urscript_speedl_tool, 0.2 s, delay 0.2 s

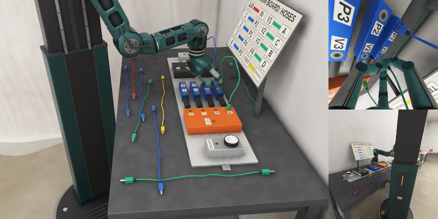R 214 570 1069, 64 77 -2, 77 -64 6, 3, tips 0 3 143, 12 7 152, -11 6 151. Base. Camera 647, 0 54 84, 100 0 0

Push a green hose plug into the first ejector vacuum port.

speedl(in_tool([0.001, -0.016, 0.032, 0.00, 0.00, 0.00]), a=5)
rq_move(222)
set_thumb([0.000, 0.000, 0.000])
set_index([0.000, 0.000, -0.010])
set_middle([0.000, 0.000, -0.005])
set_base([0.000, 0.000, 0.00])
